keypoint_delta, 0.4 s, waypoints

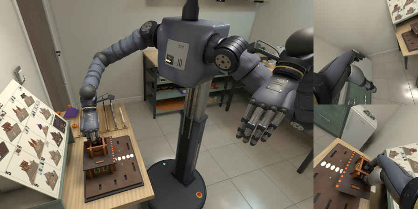R -258 579 595, 3 100 -5, 22 -6 -97, 2, tips 15 37 125, 25 53 126, 7 55 125, -10 43 55, -22 42 51. L 259 284 358, 0 100 0, 74 0 68, 96, tips 15 12 123, 21 -106 124, 4 -106 125, -13 -107 122, -28 -104 102. Base. Camera 731, 2 54 84, 100 -3 0

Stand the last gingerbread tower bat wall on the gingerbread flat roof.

R500500500498501508501501494t500496500i499504500m500504500r500500500l500500500 L500500500 B500500500
